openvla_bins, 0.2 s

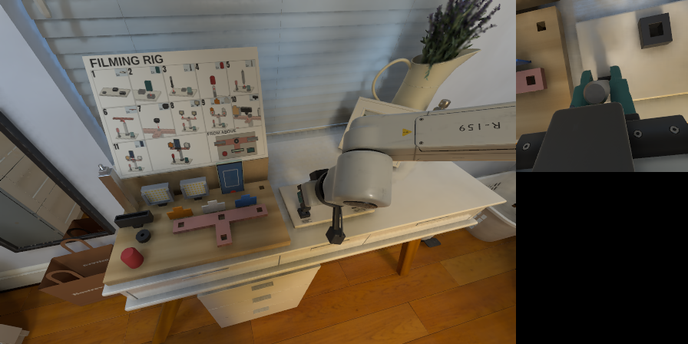R 128 62 515, -13 21 97, 97 -15 16, 21. Base. Head 4 44. Camera 1254, 0 -72 -70

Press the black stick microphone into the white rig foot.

129 132 133 126 127 129 1 128 128 128 128 128
